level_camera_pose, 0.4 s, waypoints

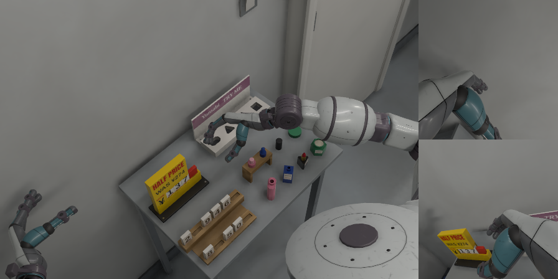R -65 1171 826, -59 62 -52, -66 0 75, 76, tips 21 10 153, 30 106 155, 6 107 154. L -482 972 536, 46 0 89, 86 -22 -45, 119, tips 21 13 152, 30 -130 154, 6 -130 154. Camera 1346, -7 80 59, 100 8 0
R484793457441562448434500575076t500500500i500500500m500500500 L379743384546500589586478455119t500500500i500500500m500500500

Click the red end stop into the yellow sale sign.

R489789456441562448434500575090t500492500i500507500m500506500
